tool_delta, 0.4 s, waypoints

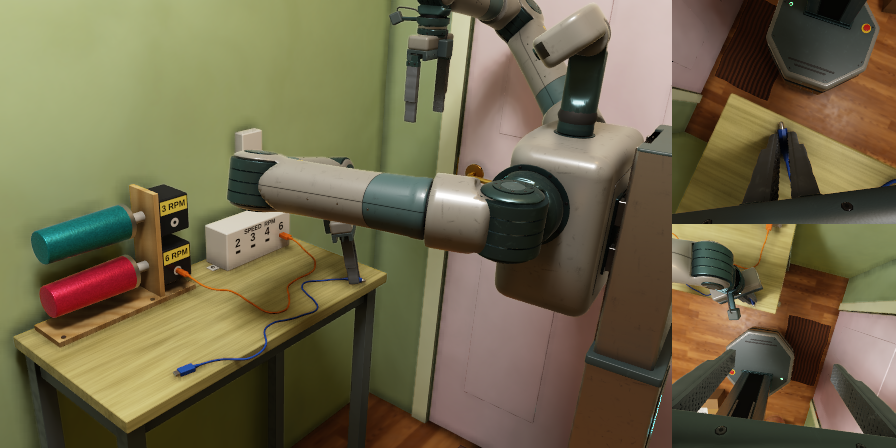R 211 310 1431, 0 100 0, 56 0 83, 128. L 69 697 1367, 21 98 -2, -11 0 -99, 12. Base. Camera 712, 1 38 92, 100 -4 0

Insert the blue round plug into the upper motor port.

R500500500500500500500 L500506457502500487488 B500500500
